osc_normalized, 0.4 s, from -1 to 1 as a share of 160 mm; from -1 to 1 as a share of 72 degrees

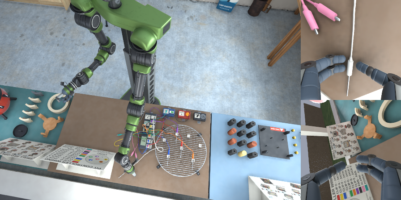R 550 -199 1112, 81 -15 -57, -58 -7 -81, 22, tips 0 -20 129, 12 20 131, -12 19 131. L 589 466 850, -1 -6 -100, 22 97 -6, 22, tips 0 19 128, 12 -20 131, -12 -19 131. Base. Camera 586 665 2389, -32 -25 -91, -62 79 0

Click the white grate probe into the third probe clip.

[0.000, 0.000, 0.000, 0.000, 0.000, 0.000, 0.65, 0.000, 0.000, 0.000, 0.000, 0.000, 0.000, 0.000, 0.000, 0.000, -0.006, -0.001, -0.014, 0.000, 0.000, 0.000, 0.79, 0.000, -0.029, -0.001, 0.000, 0.033, 0.000, 0.000, 0.035, -0.001, 0.000, 0.000, 0.000]
